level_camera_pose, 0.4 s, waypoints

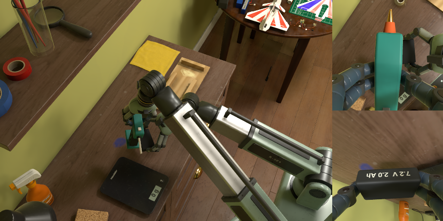R -53 1215 778, -63 77 -12, 38 16 -91, 75, tips 0 -45 145, 12 47 146, -12 47 147. L -83 1034 738, -23 96 16, 96 20 20, 25, tips 0 21 145, 12 -21 146, -12 -21 146. Camera 1299, 1 80 60, 100 -2 0
R487804445437577488538516409075t500500500i500500500m500500500 L479759434477596516596520520025t500500500i500500500m500500500

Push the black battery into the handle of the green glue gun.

R482798439430571503517521404060t500536491i500471497m500463493 L479759434477596516596520520010t500469485i500527488m500528487
